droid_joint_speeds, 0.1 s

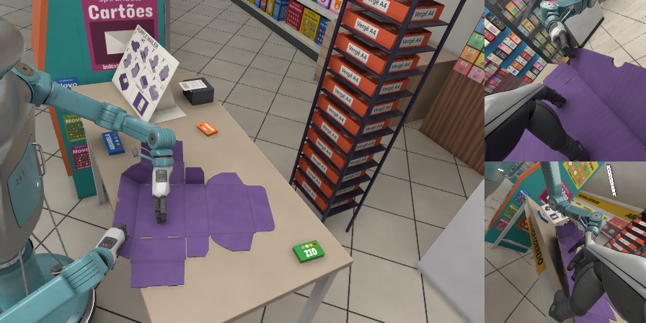R joints 12 45 -9 124 85 -62 -44, 411 -164 22, 12 35 -93, 31 88 37, 29, tips 16 17 107, 16 77 108, 6 44 74. L joints 64 18 -54 88 72 -73 -34, 518 3 16, 2 -3 -100, -7 100 -3, 95, tips 15 9 124, 21 -102 125, 5 -100 125. Torso joints 201. Base. Camera 567 -792 897, 19 74 -64, 98 -13 13

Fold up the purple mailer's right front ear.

[0.49, -0.16, -0.39, -0.02, -0.30, -0.17, 0.35, 0.70, 0.000, 0.000, 0.000, 0.000, 0.000, 0.000, 0.000, 0.000, 0.000, 0.00, 0.00, 0.00, 0.00, 0.00, 0.00, 0.00, 0.04, 0.000, 0.000, 0.000, 0.000, 0.000, 0.000, 0.000, 0.000, 0.000, 0.000, 0.000, 0.000, 0.00]
